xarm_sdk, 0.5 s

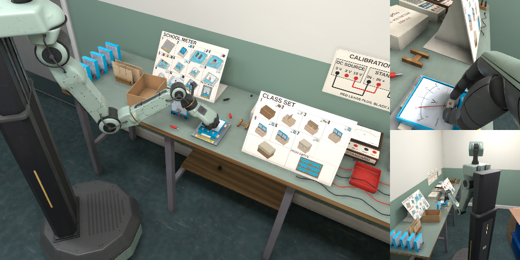R 698 -49 857, 25 22 -94, 68 -74 0, 9, tips 21 37 148, 21 76 150, 8 54 76, -13 52 67. Base. Camera 282 -1187 1947, 21 70 -68, 96 -26 2
arm.set_servo_cartesian([698.2, -48.7, 856.8, 179.8, -19.7, 42.6])
arm.set_gripper_position(65)
arm.move_thumb(20.9, 37.3, 148.4)
arm.move_index(21.4, 76.2, 149.9)
arm.move_middle(8.1, 54.3, 75.9)
arm.move_ring(-13.4, 52.2, 66.9)
base.move(0.0, 0.0, 0.0)

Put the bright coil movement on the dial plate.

arm.set_servo_cartesian([686.9, -48.5, 889.6, 179.8, -19.7, 42.6])
arm.set_gripper_position(84)
arm.move_thumb(20.3, 34.7, 148.5)
arm.move_index(20.9, 77.3, 149.9)
arm.move_middle(8.2, 51.2, 83.9)
arm.move_ring(-13.3, 49.6, 76.3)
base.move(0.1, 0.0, 0.0)
